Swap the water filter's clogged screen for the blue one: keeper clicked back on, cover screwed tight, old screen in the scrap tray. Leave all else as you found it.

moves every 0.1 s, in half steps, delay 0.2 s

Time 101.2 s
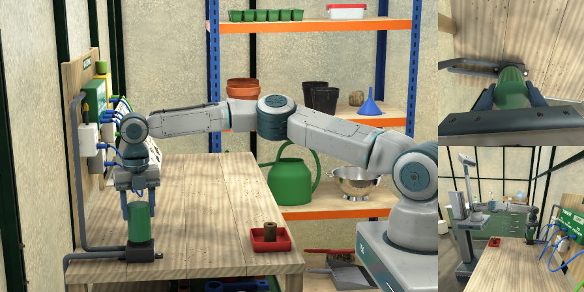C514 R446636608500600500599500512057e534572613

R498502501501608502500
R498502501501606502500
R498502501503606501500e500492496
R498502501503606503500
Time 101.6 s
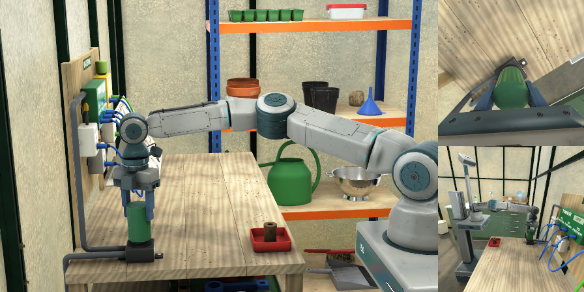C514 R446636608500600499580499440057e533570612

R498502501503606503500
R499502503503606503500
R497502503503606503500e500490496
R497502503503606503500
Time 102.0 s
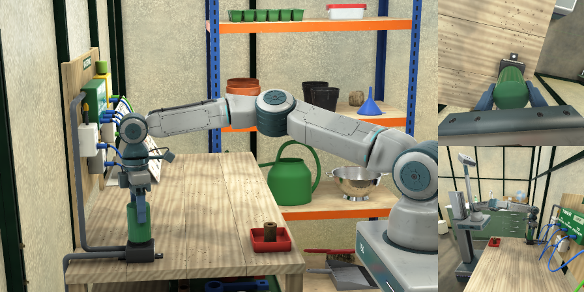C514 R446636608501600499516499401057e533568611

R497502503505606502500
R497500503505606502500e498488494
R497500503504606500500
R497500503504606500500
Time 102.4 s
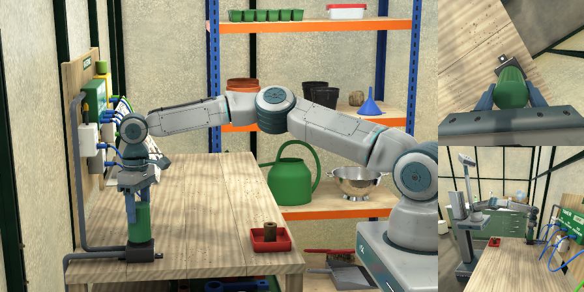C514 R446636608500600498443499418057e533566610

R497500503504606500500
R497500503504606500500e497488488
R497500503504606500500
R497500503503606501500
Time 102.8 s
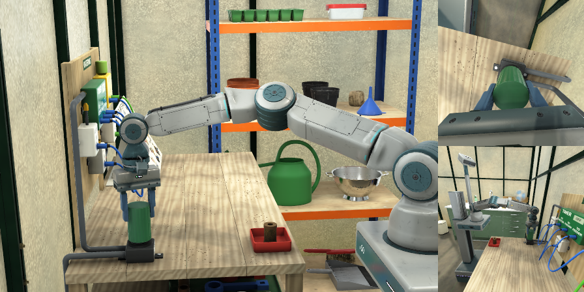C514 R446636608500600499402499479057e533564608

R499500503502606499500e495490487
R497500503502606499500
R497498503503598501500
R497498503502564499500
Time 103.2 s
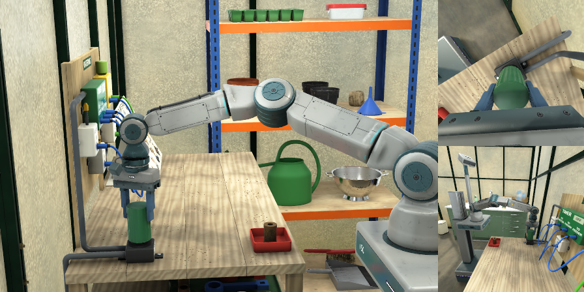C514 R446636608500600499415500553057e532561606

hold
hold
hold
R500500500500500500500
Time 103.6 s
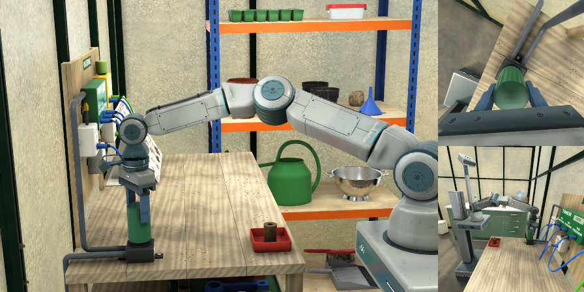C514 R446636608500600499441501580057e532560605

hold
hold
hold
R498500501500500500511
hold
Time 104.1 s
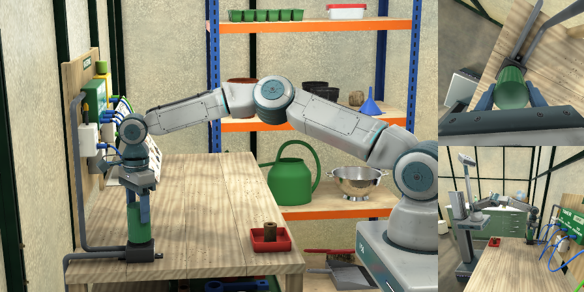C514 R446636608500600499441501581057e532560605

hold
hold
R502500499502482499500
R500500500502440499500
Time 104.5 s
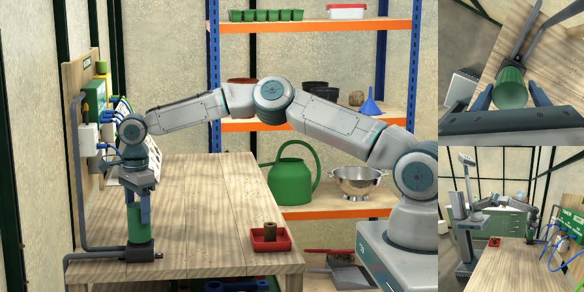C514 R446636608500600499441501581068e532560605

R498498501502406499500
R499498503499390498500e504514511
R501500502499388498500
R503502501499388498500
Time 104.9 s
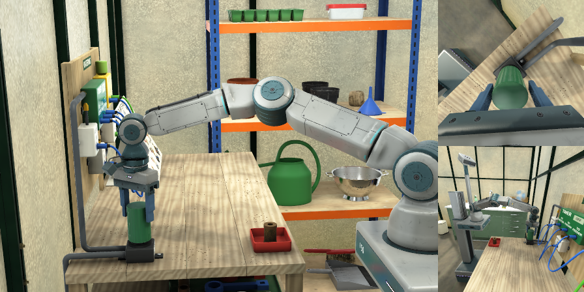C514 R445636608500600500407500536068e532562606

R501500497499388498500e503516514
R499500498499388498500
R501502502499390498500
R501500502500390500500
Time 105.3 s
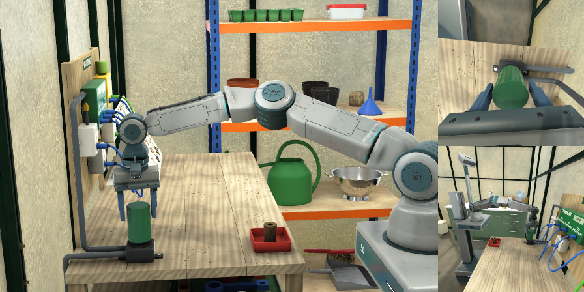C514 R445636608500600500410500457068e533565608

R502498499500388500500e500510511
R500500500502388499500
R500502500501388497500
R500500500499388498500e498516507
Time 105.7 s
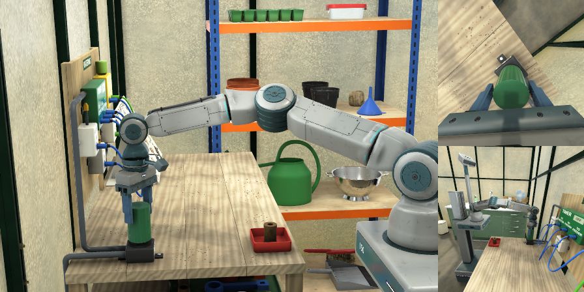C514 R446636609500600500468500405068e533566610

R500500500499388498500
R500500500499388498500
R499500498499388498500e500514504
R499500498500388500500
